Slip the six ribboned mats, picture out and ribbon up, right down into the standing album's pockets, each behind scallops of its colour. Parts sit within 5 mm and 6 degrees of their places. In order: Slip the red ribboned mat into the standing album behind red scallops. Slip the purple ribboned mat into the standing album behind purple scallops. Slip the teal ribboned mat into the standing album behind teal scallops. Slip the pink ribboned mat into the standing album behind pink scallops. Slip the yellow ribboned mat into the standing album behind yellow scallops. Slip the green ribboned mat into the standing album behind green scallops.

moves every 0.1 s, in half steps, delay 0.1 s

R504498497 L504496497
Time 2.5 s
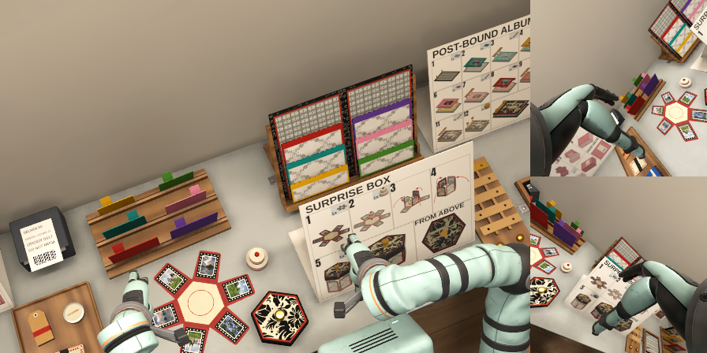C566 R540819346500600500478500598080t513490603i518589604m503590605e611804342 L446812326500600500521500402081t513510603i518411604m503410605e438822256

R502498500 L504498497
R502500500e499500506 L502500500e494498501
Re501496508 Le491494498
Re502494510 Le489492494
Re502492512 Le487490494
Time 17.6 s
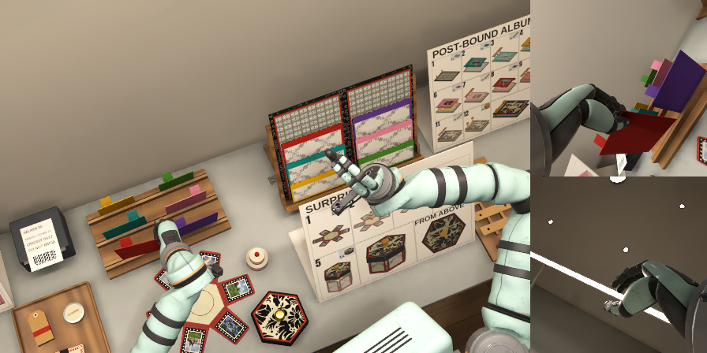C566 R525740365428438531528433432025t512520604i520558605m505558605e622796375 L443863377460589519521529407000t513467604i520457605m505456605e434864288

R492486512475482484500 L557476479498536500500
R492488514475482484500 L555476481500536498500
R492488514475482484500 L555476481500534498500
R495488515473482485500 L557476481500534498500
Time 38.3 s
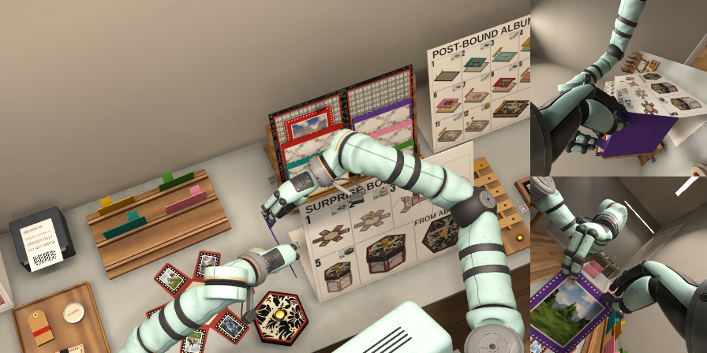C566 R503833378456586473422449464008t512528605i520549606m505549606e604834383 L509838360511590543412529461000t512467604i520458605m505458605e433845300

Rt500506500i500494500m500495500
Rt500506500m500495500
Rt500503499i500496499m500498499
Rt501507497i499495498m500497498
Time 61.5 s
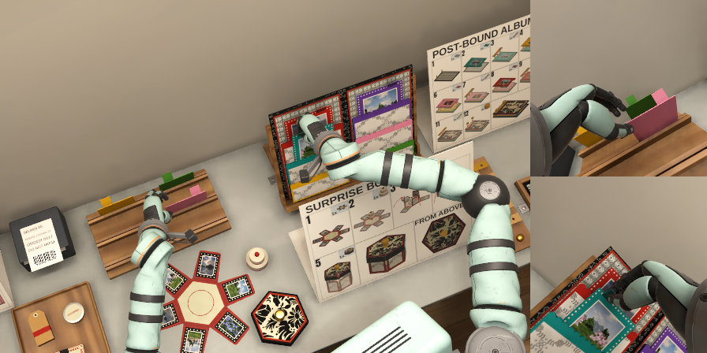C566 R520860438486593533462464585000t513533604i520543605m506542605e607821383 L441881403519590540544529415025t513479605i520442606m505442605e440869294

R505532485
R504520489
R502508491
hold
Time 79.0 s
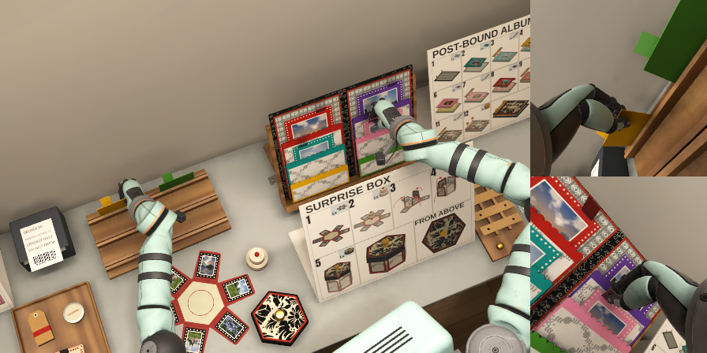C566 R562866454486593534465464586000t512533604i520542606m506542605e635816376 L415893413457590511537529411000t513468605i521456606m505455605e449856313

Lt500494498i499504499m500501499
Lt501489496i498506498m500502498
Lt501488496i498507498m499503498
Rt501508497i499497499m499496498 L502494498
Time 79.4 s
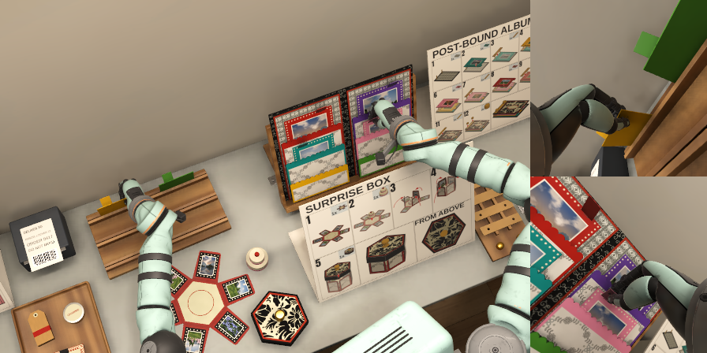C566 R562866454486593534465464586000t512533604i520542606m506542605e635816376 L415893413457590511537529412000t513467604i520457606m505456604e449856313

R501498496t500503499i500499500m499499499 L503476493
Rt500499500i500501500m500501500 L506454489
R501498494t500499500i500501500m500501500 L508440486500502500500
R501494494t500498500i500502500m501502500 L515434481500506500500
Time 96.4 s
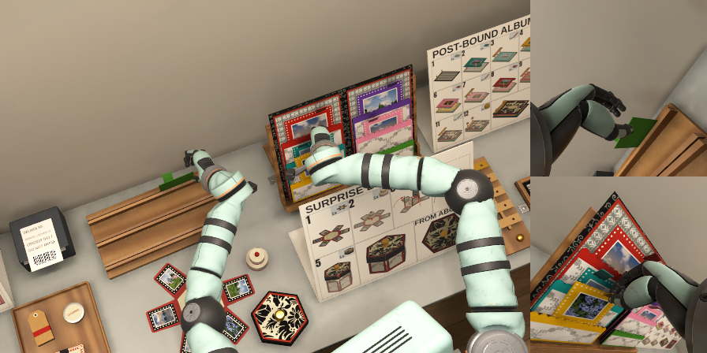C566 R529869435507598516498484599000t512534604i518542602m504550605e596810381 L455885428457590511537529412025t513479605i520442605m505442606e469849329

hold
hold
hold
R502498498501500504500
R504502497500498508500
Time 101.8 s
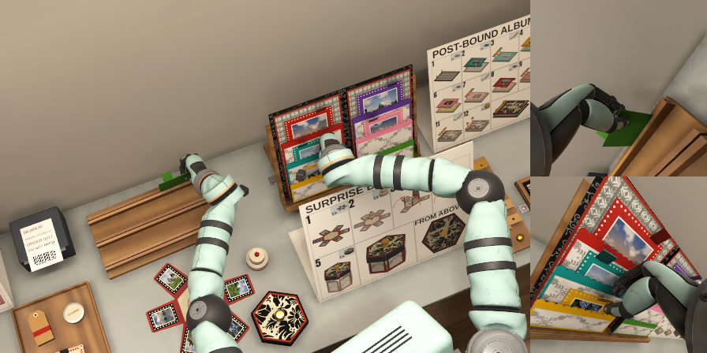C566 R533875433498600508502492600016t511518605i518542602m504549605e602813382 L450893430457590511537529412000t512466604i519456605m505456605e471850330

hold
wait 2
L500496492
hold
hold
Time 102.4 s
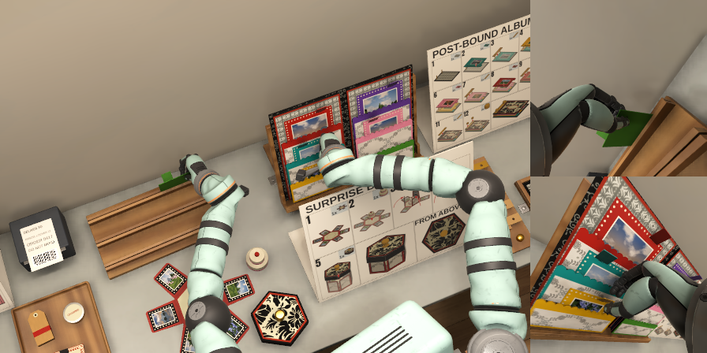C566 R533875433498600508502492600016t511518605i518542602m504549605e602813382 L450893429457590511537529412000t512466604i519456605m505456605e471851329

hold
R501474496t502504500i502514504m502507500 L502476491
R501452494 L504454487
R500436488500494500500m501506500 L507440482
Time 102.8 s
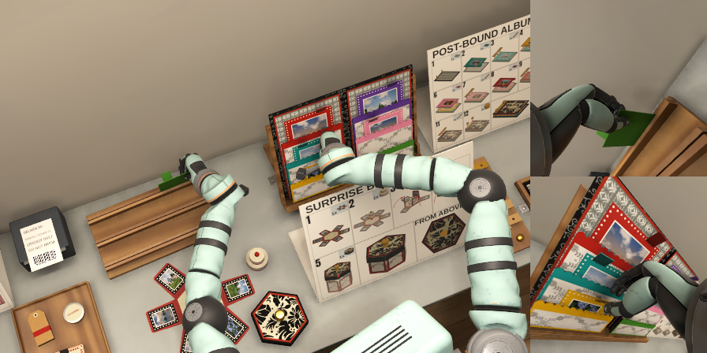C566 R533872433498600508502492600019t511519605i519549604m505553605e602812382 L450890429457590511537529412000t512466604i519456605m505456605e469851329

R497430482500488502500 L510434478500504500500
R490436469503480504500 L524436467500516498500e451496477
R487446462503470504500 L536446454500528498500e438504463
R486456458503466504500 L541456445500532500500e441510458
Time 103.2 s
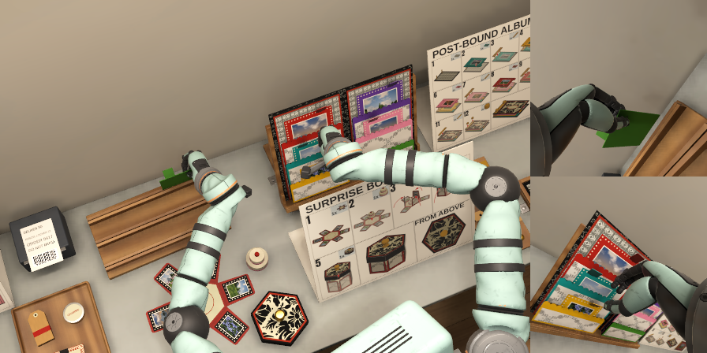C566 R531859428495599509490490599022t512522605i520556606m505557605e607805380 L454877423459590515529529409000t512466604i519456605m505457605e460850325

R484462456503466506500 L542462443500534500500e449508459
R484466456501466506500 L544466445498536500500e454502462
R484466458501466504500e521492494 L545466447498536500500
R484466460501466504500e519494494 L545466447498536498500
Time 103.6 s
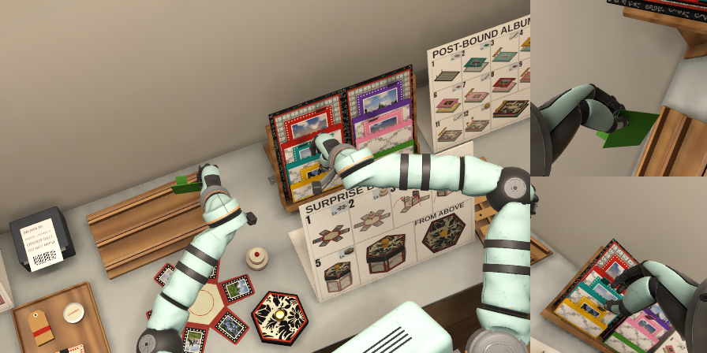C566 R527850418489599509462487592022t512522605i520556606m505557605e615802378 L465868411464589527501529404000t512466604i519456605m505457605e445851313

R484466458501466506500e519494494 L544464445498536498500
R486468458501466506500e518500497 L542468445498536498500
R484466458503466506500 L543466447500536498500
R484466458503466506500 L545466447500538498500
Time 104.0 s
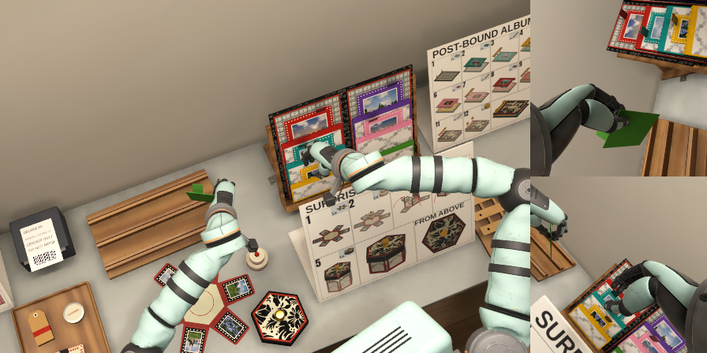C566 R524844411484598508443484580022t512522605i520556606m505557605e618801377 L474862401472589535478529407000t512466604i519456605m505457605e439850307

R484468458501464504500 L545466447498538498500
R484466458501464504500 L543464449498536498500
R484466458501466506500 L543466449500536498500
R484466458501466506500 L543466447500536498500
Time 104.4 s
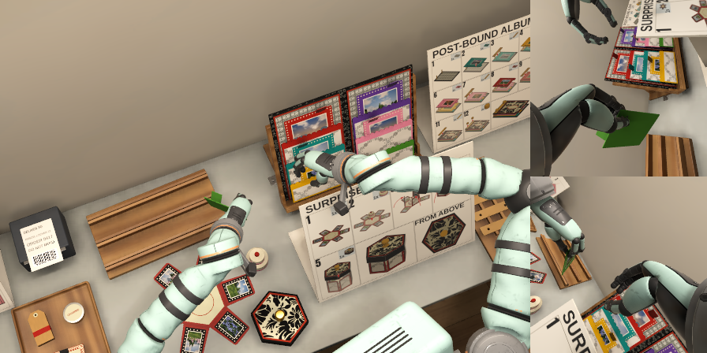C566 R520837401479598504424481562022t512522605i520556606m505557605e621801377 L484855389482590541454529416000t512466604i519456605m505457605e434846301

R484466458503466506500 L545464447500536500500
R486466458503466506500 L545464447500538500500t500490496i499505499
R486468458501466506500 L543466449498538498500
R484468460501466506500 L543466449498536498500
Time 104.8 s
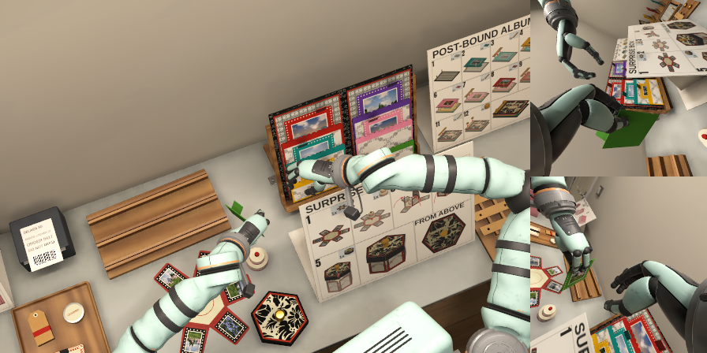C566 R516829391474597500410476537022t512522605i520556606m505557605e621802377 L495847377495589545430529435000t512466604i520456606m505457605e430840296

R482466461501466504500 L545464449500536498500
R482468459503466504500 L544464451500536498500
R484472458503466506500 L540468454498534498500e503494507
R482478461501466506500 L532474463498526498500
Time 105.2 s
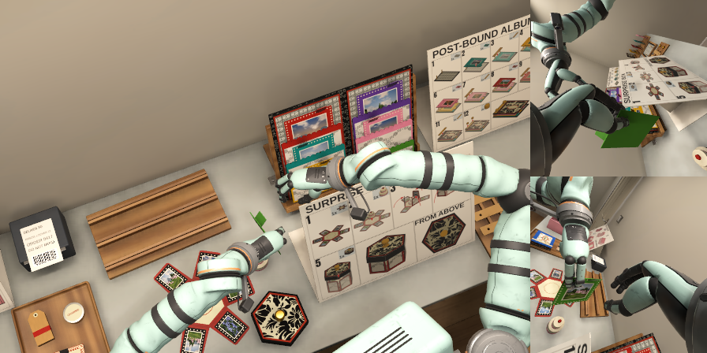C566 R512823383472596495405473515022t512522605i520556606m505557605e618803378 L503841367506589544417529452000t512466604i520457606m504457605e429837295

R480488461501470504500 L522482475500518500500
R483502473501480504500 L512488488
R486514482500488502500 L505494495500504498500
R494510489
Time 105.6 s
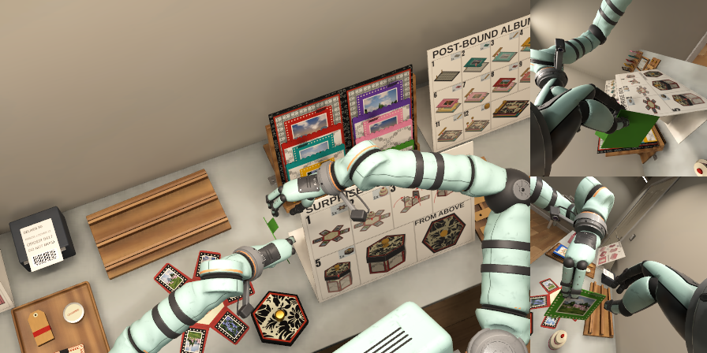C566 R508822377470595491405470496022t512522605i520556606m505557605e614806380 L507838363510590543412529462000t512466604i520457606m504457605e429836296

R499502496500498500500
hold
hold
Lt500489496i499505498m500505498
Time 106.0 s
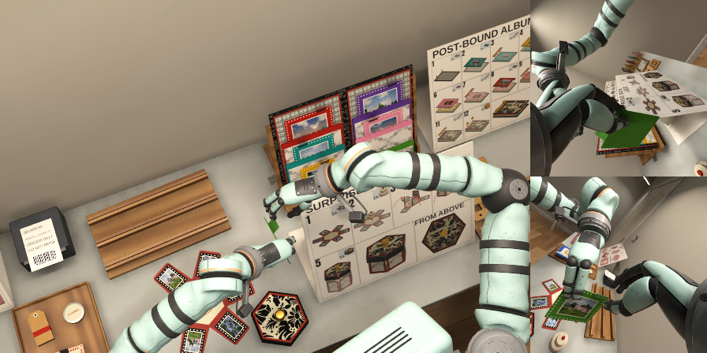C566 R507824376471595490405470495022t512522605i520556606m505557605e612807380 L507838363511590543412529462000t512466604i520457606m504457605e430836296

hold
R504498497 L502498500
L502498502
hold
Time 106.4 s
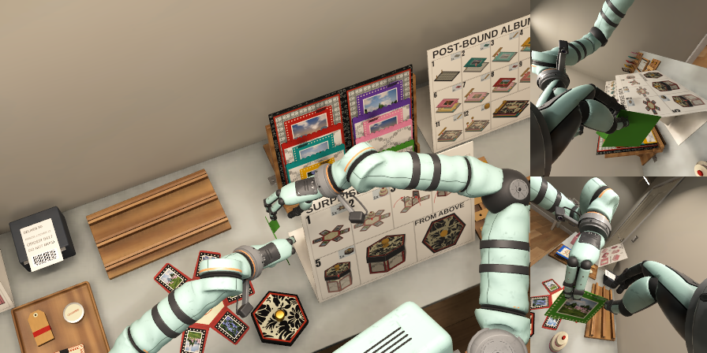C566 R507824376471595490405470495022t512522605i520556606m505557605e613807380 L507838363511590543412529462000t512466604i520457606m505457606e430836297

hold
hold
R497514494498500502500t500503500i500498500m500498500
R492532491t501507498i500496499m500498499
R490534492498502500500t500504500m500498500
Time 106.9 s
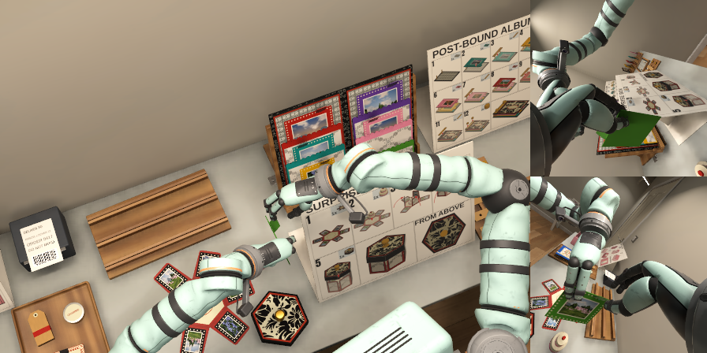C566 R507825376470595490405470495021t512522605i520556606m505556605e613808380 L507838363511590543412529462000t512466604i520457606m505457606e430836297

R491528494t500502500i500498500e494510503
R495516493t500504499i499498500m500498500e494502501
Rt500501500i500501500m501500500
Rt500499500i500499500m500498500
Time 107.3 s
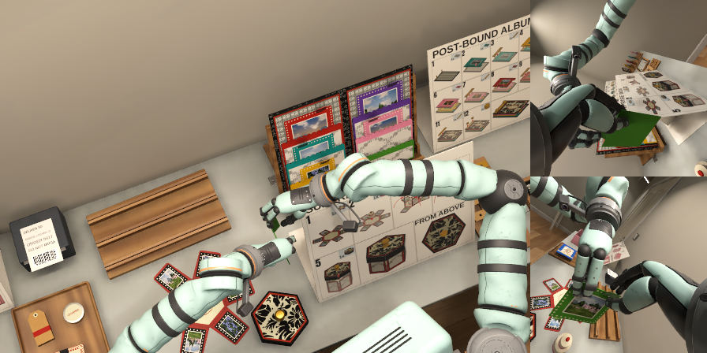C566 R505832375470595489405469496013t513528604i520552605m505554605e612810381 L507838363511590543412529462000t512466604i520457606m505457606e430836297

Ri501500500
Rt500503500i498497500m499497500
Ri498494498m499497500
Rm499497500
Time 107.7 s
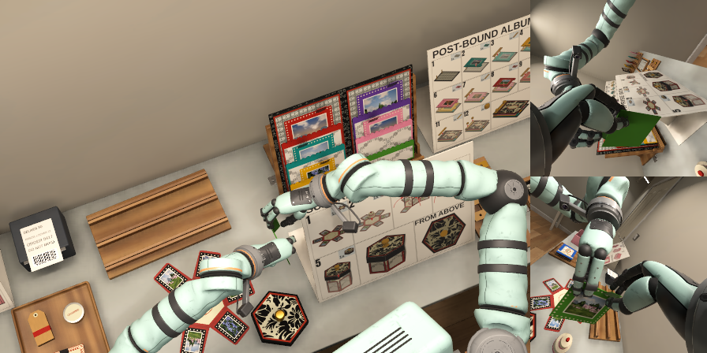C566 R505832375470595489405469496011t513528604i519551605m505552605e612810381 L507838363511590543412529462000t512466604i520457606m505457606e430836297

Rt500504500i499494498m499498500
Rt500504500i499495498
Rt500504500i500495499
Ri500496498
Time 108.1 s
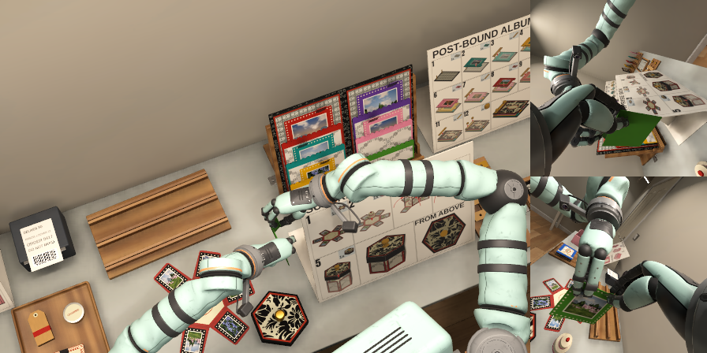C566 R505832375470595489405469496003t513532604i518544603m504550605e612810381 L507838363511590543412529462000t512466604i520457606m505456606e430836297

Rt501505499i500495498
Rt501506498i499495497
Rt501507498i499495498
Rt501507497
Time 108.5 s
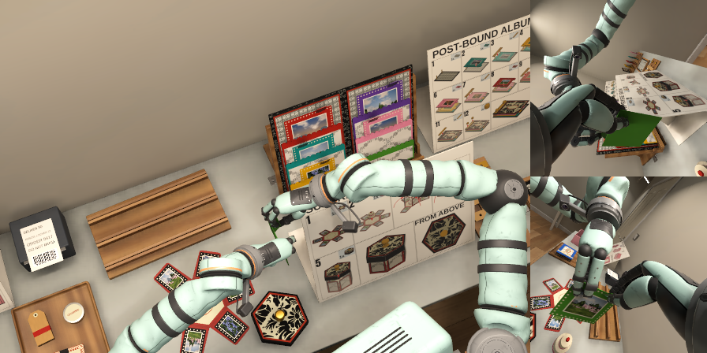C566 R505832375470595489405469496000t513533604i517542602m504550605e612810381 L507838363511590543412529462000t512466604i520457606m505456606e430836297

Rt501508497
hold
Lt501492498i499504499m500504498
L502496498t500497499i500501499m500502499
L501494496t500501500i500499500m500499500
hold
L501492496t500502500i500498500m500498500
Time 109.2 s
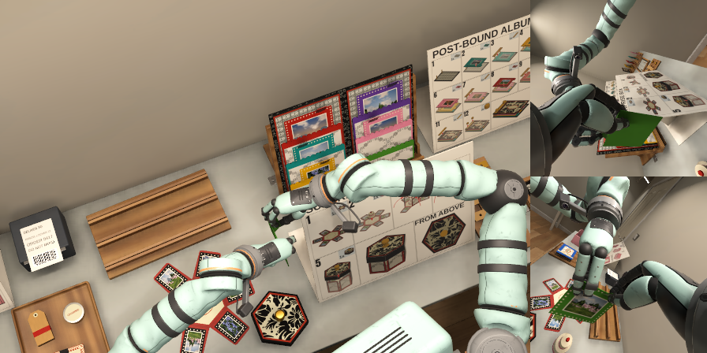C566 R505832375470595489405469496000t513534604i517542602m504550605e612810381 L507838363511590543412529462000t512468604i520456606m505455606e430836297

L500482490t500502500i500497500m500497500
L497470484500498500500t500506500i500493500m500493500
L487458476500496500500t501510500i500489500m500489500
R504498499 L476454468500490500500t501507500
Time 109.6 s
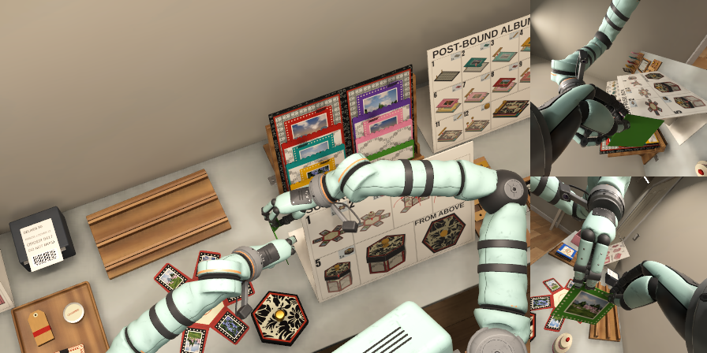C566 R505832375470595489405469496000t512534604i517542602m504550605e612810381 L505832360511590543413529461012t512473605i520449606m505449606e428832294

R515500505 L458468463500480500500
R527498515500502500500 L444488464500472500500
R525486536500512498500 L436498465500468502500t500501500m500500499
R517472558499522496500 L437500467498468502500
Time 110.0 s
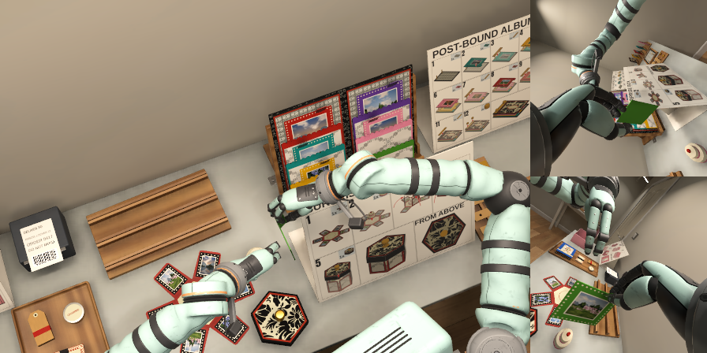C566 R508832378470595489405470498000t512534604i517542602m504550605e615811381 L495828353504589545420530447021t512477604i520444606m505443606e424827284

R501458569501528496500 L439500469498470500500
R489454573501532496500 L446500472500472500500
R491458573501534496500 L457500478500478500500
R499462571503536495500 L473498485498486500500e500490465
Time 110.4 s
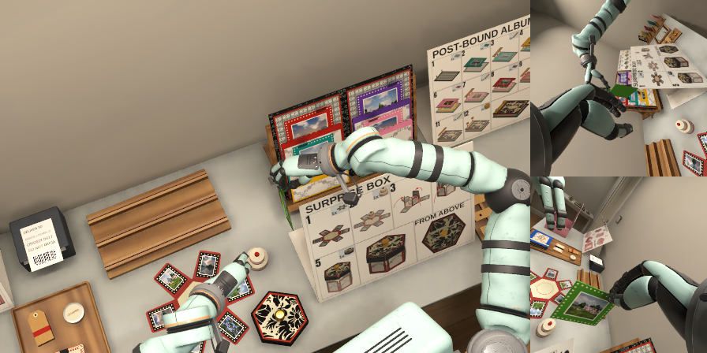C566 R508824394472596495406473519000t512534604i517542602m504550605e614806380 L482829347494589544434529431022t512478604i520444606m505444605e421821264

R513474569503536495500 L488498492498492500500e500498488
R524484565501532496500 Le500502502
R526492552501526496500 L502496498500500502500
R526500538501520496500
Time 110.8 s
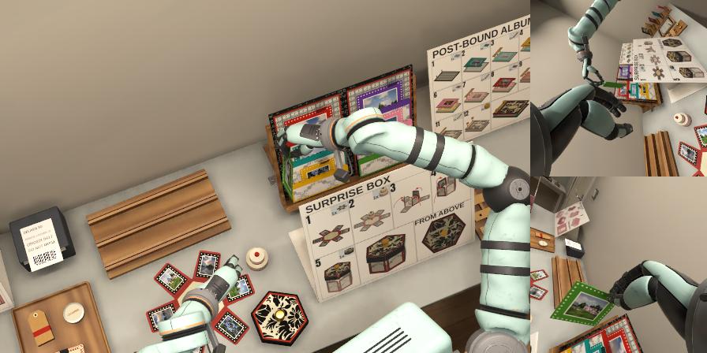C566 R511819409475597502412476541000t512534604i517542602m504550605e611800378 L479829346491590543438529427022t512478604i520444606m505444605e421819259

R523502524502514498500 L504498497
R522502518502512500500
R533510524502518498500
R547518534501524496500
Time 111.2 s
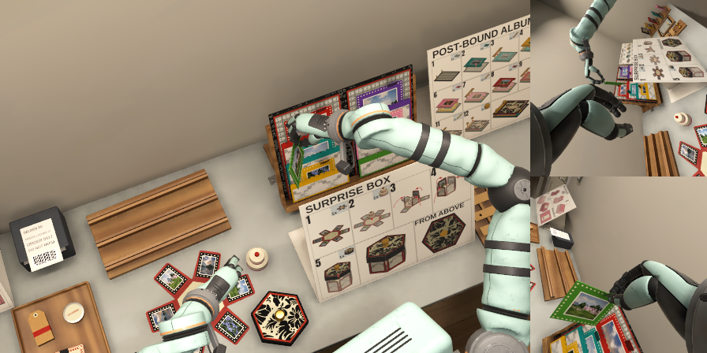C566 R516821415477597506417478551000t512534604i517542602m504550605e613799377 L479829346491590543437529427022t512478604i520444606m505444605e421819259

R560526539501530496500
R567532540501534496500e537498491
R570536538501534494500e533494490
R572538535501534494500
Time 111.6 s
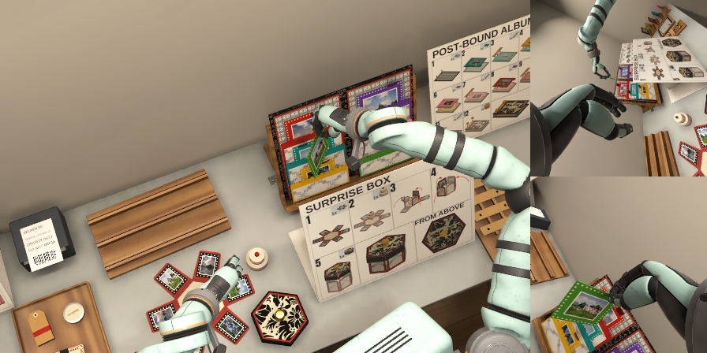C566 R529828424482598511431480569000t512534604i517542602m504550605e621799376 L479829346491590543437529428022t512478604i520444606m505444605e421819259

R571540531501534494500
R573542529501534494500
R573542529499534494500
R573544529499534494500
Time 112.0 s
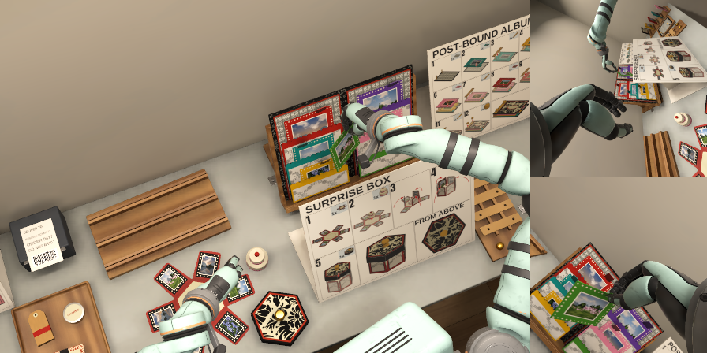C566 R545837432490598515450482585000t512534604i517542602m504550605e629800374 L479829346491590543437529428022t512478604i520444606m505444605e421819259

R573546529501534494500
R573544529501534494500
R572544527501534494500
R570544527501534494500
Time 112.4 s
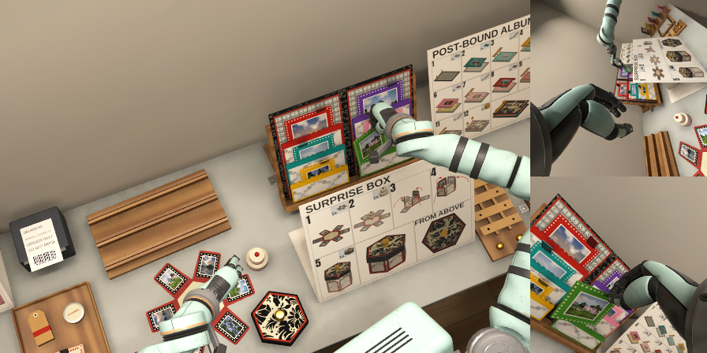C566 R562848439498599516473484595000t512534604i517542602m504550605e634802373 L479829346491590543437529428022t512478604i520444606m505444605e421819259

R561546533501532494500
R548544538501526496500
R527536534502516498500e480510512
R507522527502508498500e478508512
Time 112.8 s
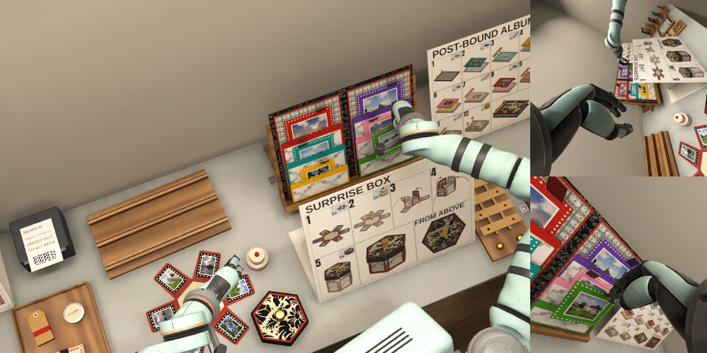C566 R574859447505599516494484599000t512534604i517542602m504550605e635806374 L479829346491590543437529427022t512478604i520444606m505444605e421819259

R500508512
R500500502
hold
hold
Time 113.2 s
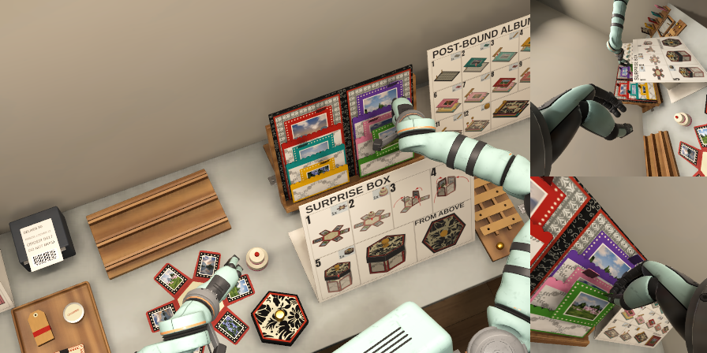C566 R574861450506598516496484599000t512534604i517542602m504550605e632807375 L479829346491590543437529428022t512478604i520444606m505444605e421819259

R495506507505500503500
R489514516509498504500
R491514516505500503500
R494512513
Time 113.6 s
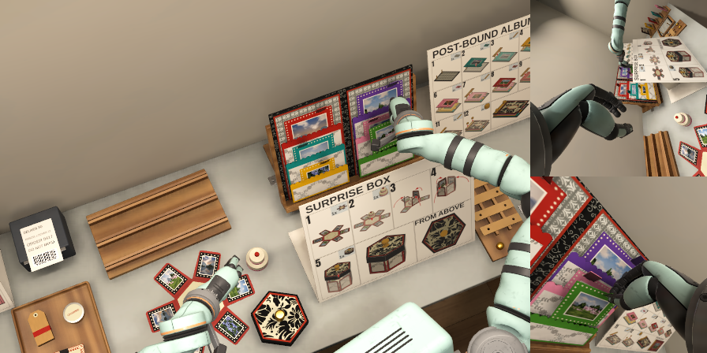C566 R572864453504598520496480598000t512534604i517542602m504550605e631809376 L479829346491590543437529427022t512478604i520444606m505444605e421819259

R499510504502500502500
R501508496505498503500
R503510493
R503512493500500500500
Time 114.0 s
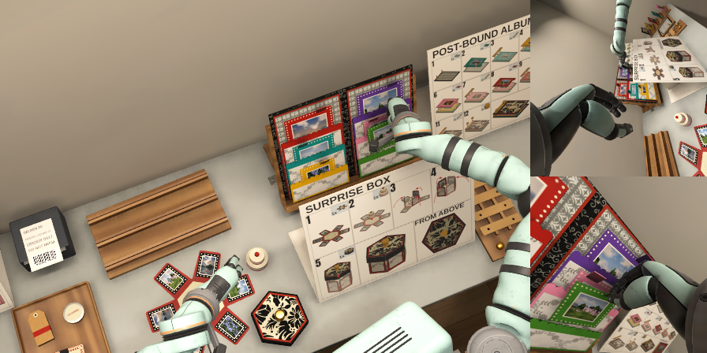C566 R572866453503598521496479598000t512534604i517542602m504550605e631811377 L479829346491590543437529428022t512478604i520444606m505444605e421819259

R495508493498500498500
R488502492498500498500
R493498493
hold
